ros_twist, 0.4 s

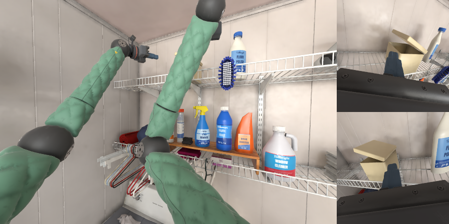R 681 -366 1152, 89 -46 -3, -46 -89 0, 0. L 899 -182 1155, 33 -94 5, -94 -33 0, 0. Head -17 1. Camera 154 -26 851, 95 -30 -3, -30 -95 0

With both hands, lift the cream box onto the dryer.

right_twist: {linear: {x: 0.142, y: -0.088, z: -0.049}, angular: {x: 0.04, y: 0.10, z: 0.01}}
right_gripper: {position: 0.000}
left_twist: {linear: {x: 0.062, y: -0.131, z: -0.049}, angular: {x: 0.09, y: 0.04, z: -0.03}}
left_gripper: {position: 0.000}
head: {pan: 0.00, tilt: 0.00}
